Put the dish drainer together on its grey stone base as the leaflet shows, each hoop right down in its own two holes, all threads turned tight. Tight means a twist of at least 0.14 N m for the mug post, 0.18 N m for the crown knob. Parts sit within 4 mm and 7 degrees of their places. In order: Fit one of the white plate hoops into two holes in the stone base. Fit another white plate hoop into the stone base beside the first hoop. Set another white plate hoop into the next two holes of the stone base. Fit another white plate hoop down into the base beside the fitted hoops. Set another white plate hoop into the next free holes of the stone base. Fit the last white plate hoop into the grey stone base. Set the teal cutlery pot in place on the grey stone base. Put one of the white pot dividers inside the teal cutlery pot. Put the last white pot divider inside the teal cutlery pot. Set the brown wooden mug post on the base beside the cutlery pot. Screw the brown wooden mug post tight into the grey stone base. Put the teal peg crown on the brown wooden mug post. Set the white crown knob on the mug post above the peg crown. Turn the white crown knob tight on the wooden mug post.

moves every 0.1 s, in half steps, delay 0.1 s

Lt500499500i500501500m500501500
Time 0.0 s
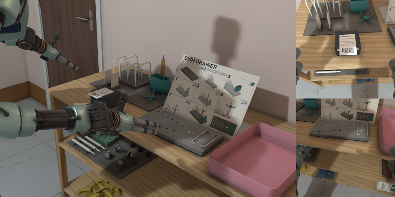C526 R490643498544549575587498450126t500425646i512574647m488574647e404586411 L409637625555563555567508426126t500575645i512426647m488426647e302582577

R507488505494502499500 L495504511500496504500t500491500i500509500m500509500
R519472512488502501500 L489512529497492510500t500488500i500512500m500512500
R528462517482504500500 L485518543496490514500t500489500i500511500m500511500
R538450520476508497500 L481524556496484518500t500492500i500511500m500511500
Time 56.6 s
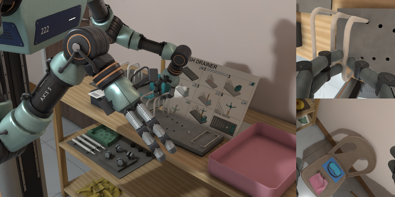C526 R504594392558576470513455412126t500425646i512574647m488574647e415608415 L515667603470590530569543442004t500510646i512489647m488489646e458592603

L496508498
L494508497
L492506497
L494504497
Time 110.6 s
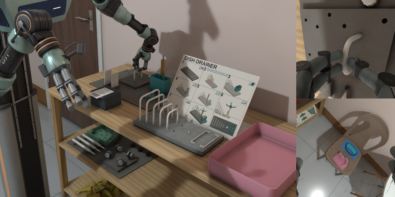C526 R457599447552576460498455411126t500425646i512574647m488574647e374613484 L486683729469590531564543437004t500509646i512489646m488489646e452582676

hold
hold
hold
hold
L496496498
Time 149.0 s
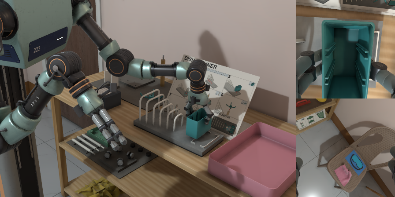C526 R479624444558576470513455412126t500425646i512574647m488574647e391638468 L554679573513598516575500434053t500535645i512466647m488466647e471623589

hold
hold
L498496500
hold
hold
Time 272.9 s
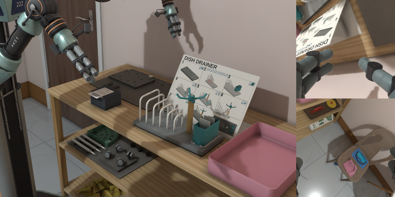C526 R459594479558575470513455412126t500425646i512574647m488574647e371608501 L534621691525589462477543587038t500528645i512473647m488473647e442567696

R498502498 L496500498
R496508500e502510502 L496506500e502510498
R496518502e502522500 L496516502e502522498
R496528500e504532498 L496526500e502532498
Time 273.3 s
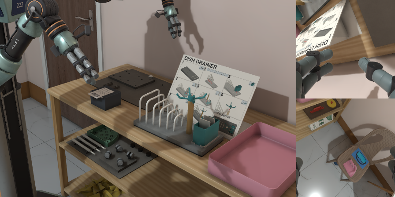C526 R459596478558576470513455412126t500425646i512574647m488574647e371609502 L534622690524589462478543587038t500528645i512473647m488473647e442568696

R496536498e504538500 L498534498e502540498
R496544498e500544502 L498544498e502546496
R498552498e493546505 L496550498e503548494
R498550498e493544505 L496548500e502546496
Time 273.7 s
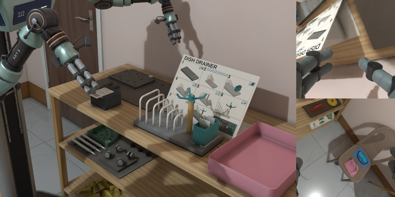C526 R459605479558576470513455412126t500425646i512574647m488574647e370617502 L535631690525589462478543587038t500528645i512473647m488473647e442576695

R496544500e498542504 L496544500e502544496
R496536500e504540500 L496536500e502540498
R496538498e502542500 L496536500e502542498
R498540498e502542500 L498536500e502542498
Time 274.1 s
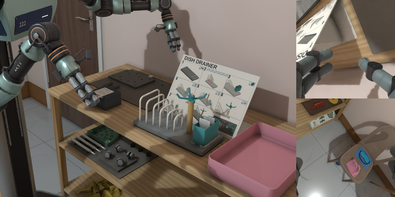C526 R459615479558576470513455412126t500425646i512574647m488574647e369626502 L534641691524589462478543587038t500528645i512473647m488473647e442586695

R498540498e502542500 L498538498e502542498
R496540500e502542502 L496538498e502542498
R496540500e502542500 L496536500e502542498
R496542500e502544500 L496540500e502544498
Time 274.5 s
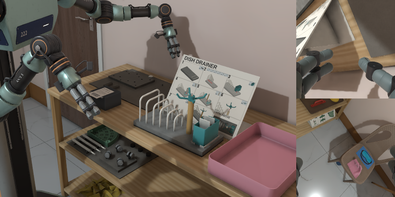C526 R459624479558576470513455412126t500425646i512574647m488574647e369635502 L534650690524589462477543587038t500528645i512473647m488473647e442594695

R498538498e504540498 L498536498e502542498
R498540498e502540500 L496538498e502542498
R496542498e500542502 L496540498e502542498
R496538498e502542500 L496538500e502542498
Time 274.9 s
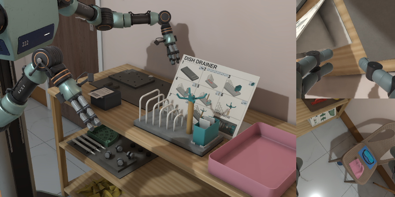C526 R459633479558576470513455412126t500425646i512574647m488574647e370644502 L534659690524589462477543587038t500528645i512473647m488473647e442604695

R496536500e504542498 L498536500e502542498
R498540500e502542500 L498538500e502544498
R498542498e502542502 L498540498e502544498
R498542498e502542500 L496538498e502544498
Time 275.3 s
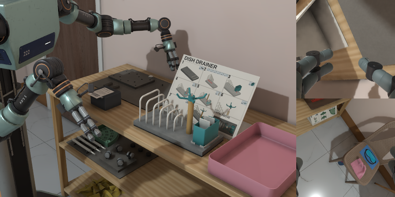C526 R459641479558576470513455412126t500425646i512574647m488574647e370653502 L534668691525589462477543587038t500528645i512473647m488473647e442612695

R496542500e502544500 L496540498e502544498
R496542500e502544500 L496540500e502544498
R496536498e504542498 L498536500e502542500
R498530498e511540495 L498528500e502538502
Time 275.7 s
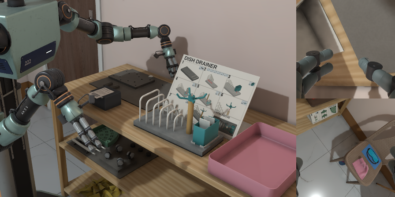C526 R459651479558576470513455412126t500425646i512574647m488574647e370662502 L534677690524589462477543587038t500528645i512473647m488473647e442622695

R498518498e510528497 L498514498e500526502
L496506498
hold
R496500500
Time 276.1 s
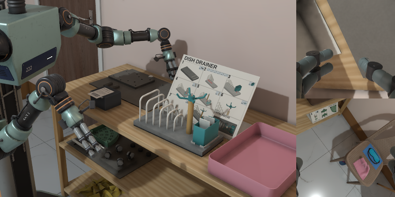C526 R459654478558576470513455412126t500425646i512574647m488574647e371668501 L534680690525589462477543587038t500528645i512473647m488473647e442627696

hold
hold
L491498523502492504500
L482498550505484509500
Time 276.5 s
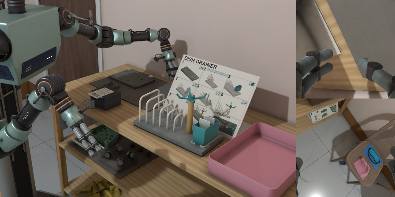C526 R459654479558576470513455412126t500425646i512574647m488574647e371668501 L534680691524589462477543587038t500528645i512473647m488473647e442627696

L470500573507478511500
L462502582509476513500
L456502588510476515500
L452504585512476515500
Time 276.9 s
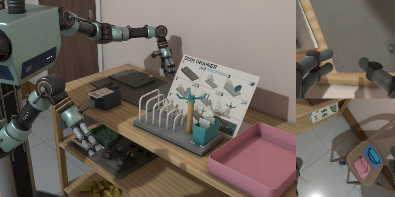C526 R459654479558576470513455412126t500425646i512574647m488574647e371668501 L528681707522593471459536584038t500528645i512473647m488473647e440623699

L450504583512474515500
L448502583512476517500
L446500582514476518500
L447502578516476516500
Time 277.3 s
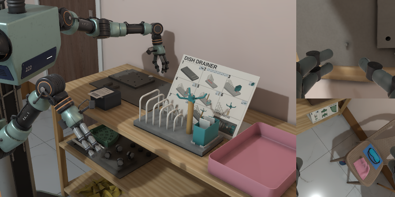C526 R459654479558576470513455412126t500425646i512574647m488574647e371668501 L518682726514597482441522578038t500528645i512473647m488473647e437618703

L447506576516474516500
L450510571516474516500
L459518558514478516500
L469522541513482514500
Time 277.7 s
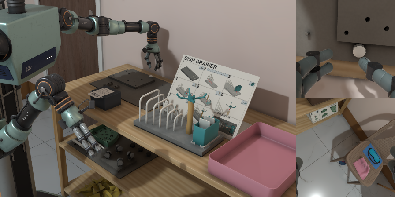C526 R459654479558576470513455412126t500425646i512574647m488574647e371668501 L507685742505600496426506567038t500528645i512473647m488473647e436616705

L484516518507490507500
hold
hold
hold
